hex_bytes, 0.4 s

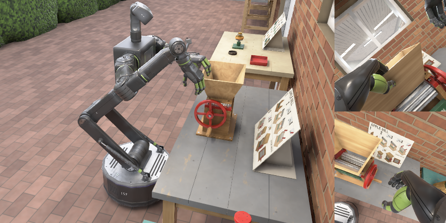R 127 588 1283, -12 94 33, 90 24 -35, 50, tips 15 14 124, 21 80 125, 4 80 125, -13 80 122, -28 82 109. L 224 620 1520, 59 76 -29, -63 65 41, 1, tips 17 -38 124, 21 -56 126, 2 -52 125, -11 -49 121, -28 -51 109. Base. Camera 925, 1 49 87, 100 -2 0

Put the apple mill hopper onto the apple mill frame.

80080080080080080079580080080080080080080080080080080080080080080080983F83F7F681881EFFF800800800800800800800800800800800800800800800800800800
